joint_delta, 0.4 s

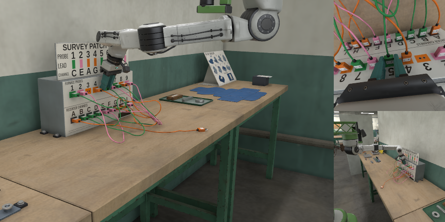R joints -43 82 88 69 -71 -69 -30, 993 50 186, 38 0 -93, -2 100 0, 26. Torso joints 531. Base. Camera -16 1195 449, 50 -83 -24, -86 -52 2

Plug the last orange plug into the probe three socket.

R489503500523501492489513
